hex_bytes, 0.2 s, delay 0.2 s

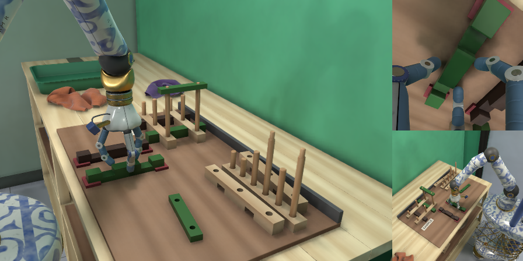R -165 424 778, 3 100 -4, -47 5 88, 54, tips 0 -35 147, 30 18 146, -29 18 146. Base. Camera 472, 1 40 92, 100 -2 0

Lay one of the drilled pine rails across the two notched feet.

7686D67AA7E281D9B39EA800800800800800800800800800800800800
